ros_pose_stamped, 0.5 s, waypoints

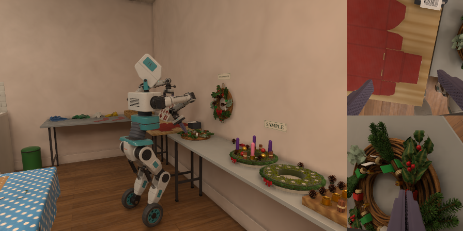R 429 -147 54, 29 -47 -83, -42 72 -55, 2. L 483 194 317, 0 0 -100, 0 -100 0, 128. Base. Camera -1054 -1729 535, 63 76 -14, 77 -64 -2
right_pose: {position: {x: 0.4289, y: -0.1475, z: 0.0539}, orientation: {x: -0.255, y: 0.923, z: -0.278, w: 0.080}}
right_gripper: {position: 0.0017}
left_pose: {position: {x: 0.4835, y: 0.1944, z: 0.3165}, orientation: {x: -1.000, y: 0.000, z: 0.000, w: 0.000}}
left_gripper: {position: 0.1280}
base: {forward: 0.0000, left: 0.0000, turn_left: 0.000}

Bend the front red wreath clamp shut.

right_pose: {position: {x: 0.4297, y: -0.1494, z: 0.0528}, orientation: {x: -0.255, y: 0.921, z: -0.284, w: 0.079}}
right_gripper: {position: 0.0137}
left_pose: {position: {x: 0.4837, y: 0.1941, z: 0.3164}, orientation: {x: -1.000, y: 0.000, z: 0.000, w: 0.000}}
